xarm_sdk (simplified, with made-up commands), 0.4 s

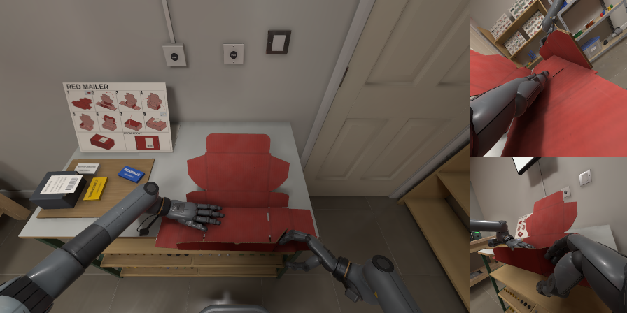R 311 -161 836, 2 85 -53, 93 18 32, 47, tips 17 15 124, 26 79 125, 6 78 124, -15 79 121. L 433 140 759, 1 -32 -95, 0 95 -32, 28, tips 58 -103 74, 33 -143 97, 6 -153 101, -22 -145 97. Base. Head 0 50. Camera 125 -1 1517, 65 0 -76, 0 -100 0
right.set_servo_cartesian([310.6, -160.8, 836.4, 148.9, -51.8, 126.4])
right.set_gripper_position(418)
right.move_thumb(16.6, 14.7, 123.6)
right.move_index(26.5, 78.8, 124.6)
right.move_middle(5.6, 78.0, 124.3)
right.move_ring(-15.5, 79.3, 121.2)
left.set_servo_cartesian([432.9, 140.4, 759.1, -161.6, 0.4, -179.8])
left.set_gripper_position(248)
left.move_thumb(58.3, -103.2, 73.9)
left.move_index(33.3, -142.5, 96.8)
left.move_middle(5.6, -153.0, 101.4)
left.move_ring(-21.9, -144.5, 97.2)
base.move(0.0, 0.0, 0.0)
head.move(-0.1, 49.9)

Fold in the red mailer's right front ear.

right.set_servo_cartesian([335.4, -129.9, 841.5, 162.6, -55.9, 109.9])
right.set_gripper_position(405)
right.move_thumb(16.6, 16.1, 123.5)
right.move_index(26.1, 76.1, 125.0)
right.move_middle(5.6, 79.4, 124.5)
right.move_ring(-15.5, 77.3, 121.2)
left.set_servo_cartesian([429.9, 145.4, 745.5, -166.0, -0.6, -179.9])
left.set_gripper_position(118)
left.move_thumb(58.0, -103.7, 74.1)
left.move_index(32.3, -139.4, 100.6)
left.move_middle(5.6, -130.2, 120.3)
left.move_ring(-21.9, -143.5, 98.3)
head.move(-0.1, 49.8)
